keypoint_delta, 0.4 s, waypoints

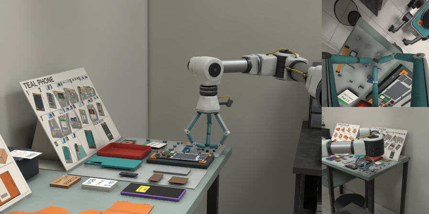R 160 481 1642, 0 100 0, -17 0 -99, 18, tips 0 -16 167, 13 8 167, -13 7 167. Base. Camera 476, 0 19 98, 100 0 0

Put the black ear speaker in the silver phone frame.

R500513501500501499500501499t500500500i500500500m501500500 B500500500
